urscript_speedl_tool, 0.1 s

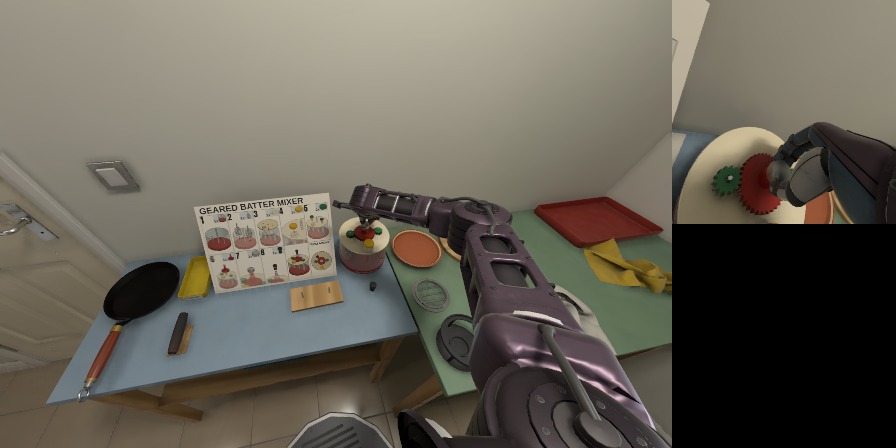R 98 533 548, -1 100 0, 43 0 90, 19, tips 10 24 104, 21 54 106, 5 56 105, -8 36 47, -18 35 43. Base. Head -21 44. Camera 707, 0 70 72, 100 0 0

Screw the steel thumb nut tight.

speedl(in_tool([-0.001, 0.006, -0.010, 0.00, 0.00, 0.00]), a=5)
rq_move(204)
set_thumb([-0.040, -0.091, 0.020])
set_index([0.009, 0.050, 0.010])
set_middle([0.001, 0.050, 0.010])
set_ring([0.000, 0.000, 0.000])
set_little([0.000, 0.000, 0.000])
set_base([0.000, 0.000, 0.00])
set_head([0.00, 0.00])
